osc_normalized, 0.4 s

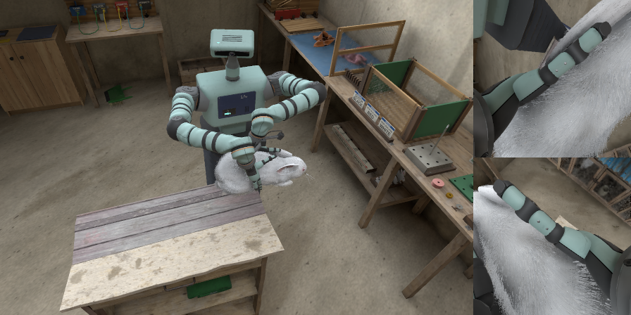R 512 -53 378, -67 25 -70, 74 10 -67, 81, tips 103 3 28, 18 106 96, 3 104 101. L 485 -48 377, 66 -25 -71, 74 11 66, 81, tips 103 -3 28, 19 -107 94, 6 -113 95. Base. Camera 1246 -333 1241, -68 19 -71, 28 96 0

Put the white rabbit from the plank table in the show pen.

[-0.001, 0.005, 0.000, 0.000, 0.000, 0.000, -0.83, 0.000, 0.000, 0.000, 0.000, 0.000, 0.000, 0.000, 0.000, 0.000, -0.001, 0.005, 0.000, 0.000, 0.000, 0.000, -0.98, 0.000, 0.000, 0.000, 0.000, 0.000, 0.000, 0.000, 0.000, 0.000, 0.012, 0.739, 0.012]
